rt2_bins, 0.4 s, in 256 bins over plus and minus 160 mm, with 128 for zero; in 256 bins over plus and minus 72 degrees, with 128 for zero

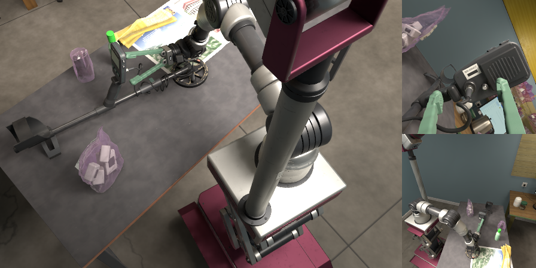R 594 243 180, -4 99 11, 30 -10 95, 90. Camera -215 412 1142, 42 -23 -88, -49 -87 0

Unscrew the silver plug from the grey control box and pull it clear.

0 128 128 128 128 207 137 0
